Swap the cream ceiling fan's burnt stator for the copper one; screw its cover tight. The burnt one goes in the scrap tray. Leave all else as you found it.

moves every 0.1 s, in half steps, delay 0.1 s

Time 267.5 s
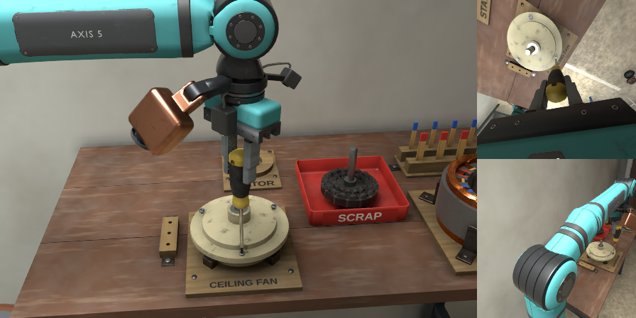C532 R498607405495600496568500427031

R498492499500394500500
R498496499500364500500
R498496499501354498500
R497498501501352498500
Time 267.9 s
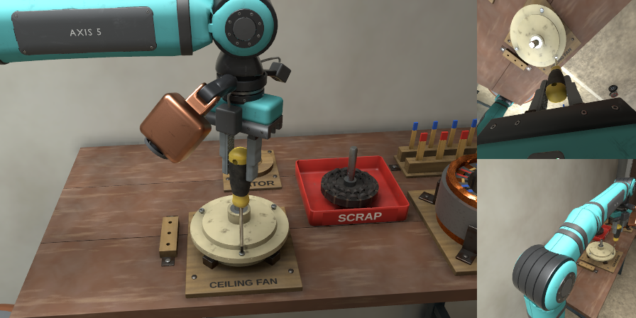C532 R498607405496600494591501459031

R496496500499350497500
R497496501499350497500
R498496499499350497500
R498496499500350500500
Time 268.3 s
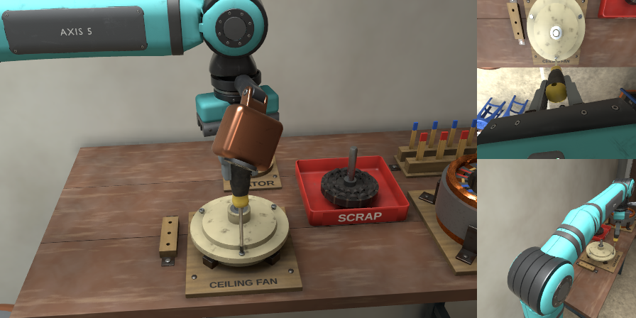C532 R498607405502600494592501538031

R498498499500350500500
R498498499500352500500
R498498499501354498500
R497496498501356498500
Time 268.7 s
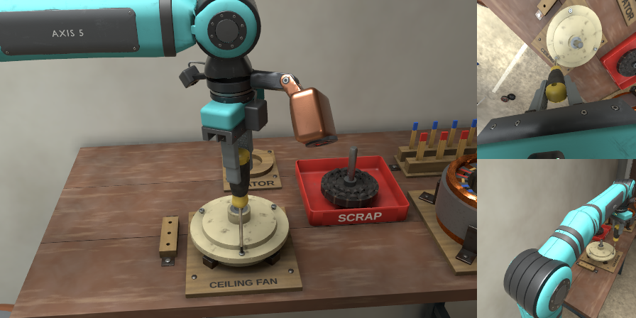C532 R498607405505600497535501594031

R497496498501356498500
R496496500500356500500
R497496501502354501500
R497498501502352501500
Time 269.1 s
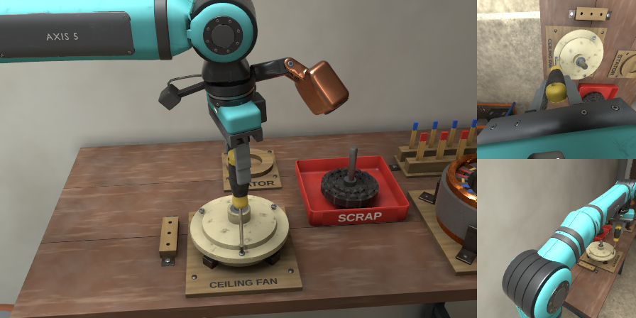C532 R498607405507600502459501591031

R498498499502350501500
R498498499500350500500
R498496499500350500500
R497496501500350500500
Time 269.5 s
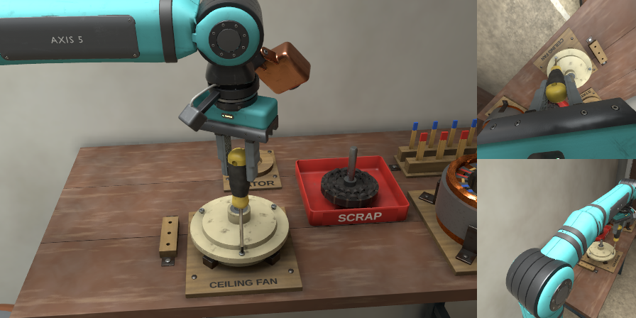C532 R498607405503600506406501533031

R497498501502350501500
R497502498499350502500
R497504498499372502500
R498504499499450502500
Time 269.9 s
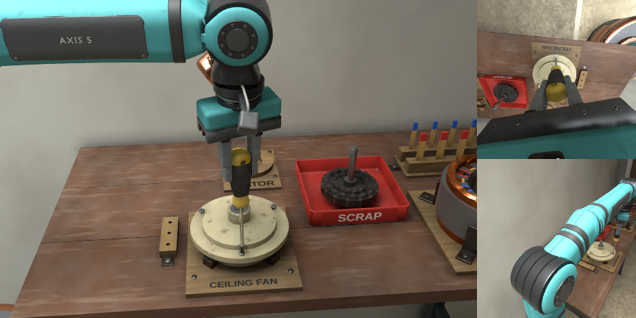C532 R498607405498600506411501454031

R498502499500538500500
R498500499500606500500
R498500499500638500500
R498500499500648500500
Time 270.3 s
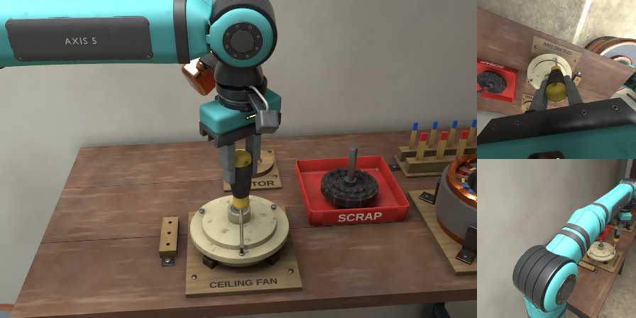C532 R498607405497600506414500449031

R498500499500650500500
R498500499500650500500
R496500500500650500500
R496500500500650500500
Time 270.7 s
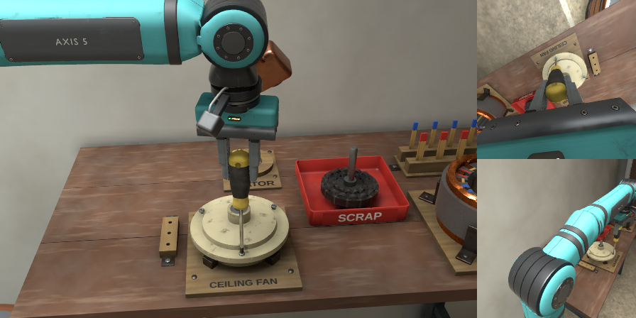C532 R498607405502600506404500527031

R496500500498648499500
R497500501500646500500
R497500501500644500500
R497500501500644500500
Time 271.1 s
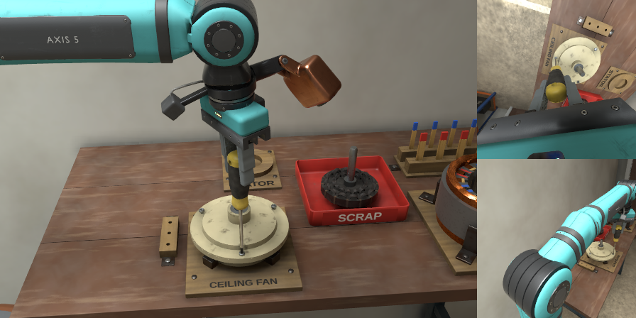C532 R498607405506600503453500588031

R498498499500492500500
hold
R498498499500420500500
hold
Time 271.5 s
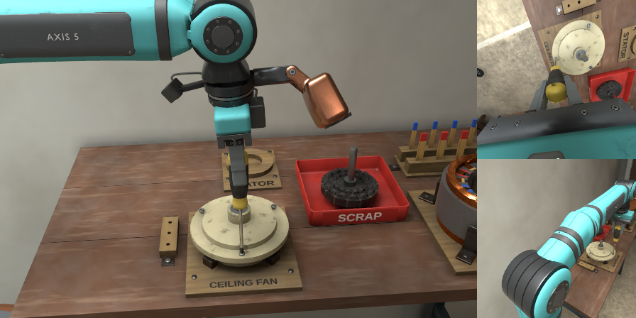C532 R498607405507600500490501600031

hold
hold
R497500501500512500500
R497502501500528500500
